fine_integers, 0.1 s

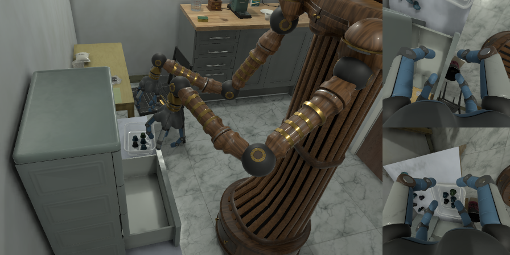R 707 -456 900, 29 2 -96, -52 84 -14, 75, tips 0 -47 179, 47 0 179, 0 47 179, -47 0 179. L 694 -8 1021, 23 -3 -97, -47 -88 -8, 80, tips 0 50 179, 50 0 179, 0 -50 179, -50 0 179. Camera 894 948 1909, -25 -73 -64, -96 27 7
70691,-45557,89957,-8016,27312,-882,7471,0,-4734,17877,4698,2,17893,0,4696,17894,-4699,2,17894,69441,-815,102091,-29964,7707,-3561,7960,0,4954,17889,4971,1,17877,-1,-4967,17878,-4955,2,17876

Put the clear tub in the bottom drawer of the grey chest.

72759,-44523,88164,-8114,27190,-871,7495,0,-4747,17943,4763,2,17919,1,4762,17921,-4765,2,17921,71799,-5666,101207,-29396,9376,-4484,7955,0,4929,17960,4935,1,17925,-1,-4929,17926,-5005,2,17923
